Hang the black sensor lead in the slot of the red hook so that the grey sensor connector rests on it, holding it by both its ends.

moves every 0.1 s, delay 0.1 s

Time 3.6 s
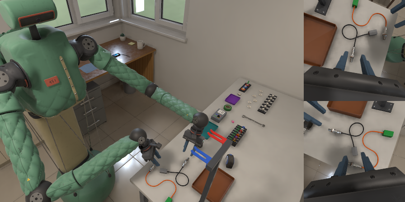C540 R512742406549587491481500402040e375717352 L554742419473590465420499560038e499713543

R503512499 L497512497500500499500
R500504500 L498503498
hold
hold
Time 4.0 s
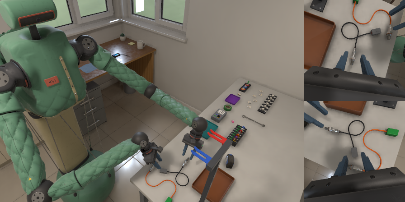C540 R513747406549587490481500402040e375719354 L553747418473590465420500560038e498714542

hold
hold
L498498500
R498497500 L497497500
L498496500
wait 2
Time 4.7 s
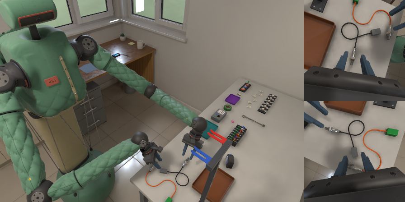C540 R513746406549587490481500402040e375719354 L553746418474590465420500560038e498714542

hold
R501507501500500500495 L497508500500500500496
R503517501 L495518499e494508491
R505525501 L494525497e492511489
